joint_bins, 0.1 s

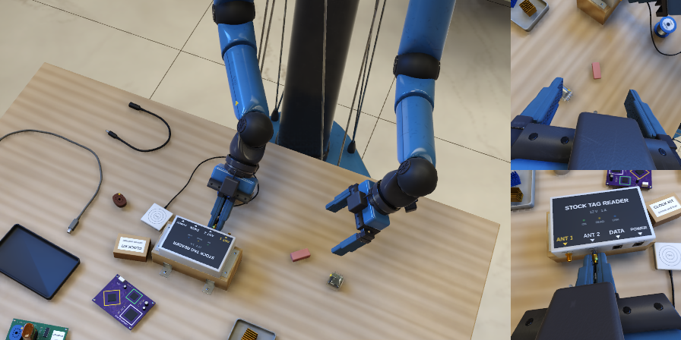R joints -21 0 90 -32 -56 39, 564 -138 59, 68 -21 -70, -19 -98 11, 8. L joints 3 15 89 34 -94 -73, 557 116 125, 15 -56 -82, -97 -25 -1, 94. Torso joints 749. Base. Camera 1398 35 1495, -57 -7 -82, -19 98 5

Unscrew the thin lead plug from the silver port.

117 138 109 100 110 127 15 128 128 128 128 128 128 255 128 128 128 128
